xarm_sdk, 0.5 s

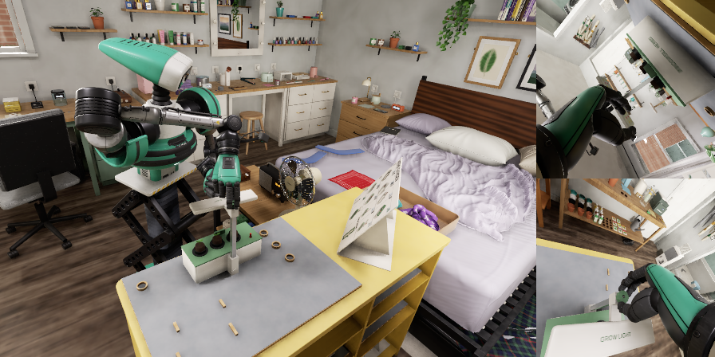R 481 -189 1089, 0 0 -100, 54 -84 0, 15, tips 13 31 124, 25 63 125, 6 61 125, -11 43 56, -22 42 51. L 362 -37 996, 100 -4 0, 4 100 0, 30, tips 15 -24 124, 23 -70 125, 6 -70 126, -10 -40 66, -21 -39 60. Base. Camera 901 -813 1583, -39 78 -48, 88 47 6
right.set_servo_cartesian([481.1, -189.4, 1089.0, 179.8, 0.2, 32.7])
right.set_gripper_position(136)
right.move_thumb(12.9, 31.4, 123.6)
right.move_index(24.8, 62.6, 125.2)
right.move_middle(5.6, 60.8, 124.6)
right.move_ring(-10.5, 43.1, 55.9)
right.move_little(-22.1, 42.1, 50.7)
left.set_servo_cartesian([362.0, -36.8, 996.5, 152.0, 89.7, 149.7])
left.set_gripper_position(269)
left.move_thumb(14.7, -24.2, 124.5)
left.move_index(23.3, -69.5, 125.5)
left.move_middle(6.4, -69.6, 125.6)
left.move_ring(-9.6, -40.1, 65.8)
left.move_little(-21.0, -38.7, 59.9)
base.move(0.0, 0.0, 0.0)

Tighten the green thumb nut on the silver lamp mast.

right.set_servo_cartesian([481.0, -189.7, 1089.6, 179.8, 0.2, 28.8])
right.set_gripper_position(0)
right.move_thumb(25.3, 57.7, 112.5)
right.move_index(20.8, 45.6, 118.2)
right.move_middle(5.2, 49.2, 119.2)
right.move_ring(-10.8, 43.4, 55.8)
right.move_little(-21.5, 41.7, 51.1)
left.set_servo_cartesian([362.1, -36.7, 996.7, 148.5, 89.7, 146.2])
left.set_gripper_position(268)
left.move_thumb(14.9, -24.1, 124.5)
left.move_index(23.3, -69.6, 125.5)
left.move_middle(6.3, -69.7, 125.6)
left.move_ring(-9.7, -39.7, 65.1)
left.move_little(-21.0, -38.9, 59.2)
base.move(-0.1, -0.1, 0.0)
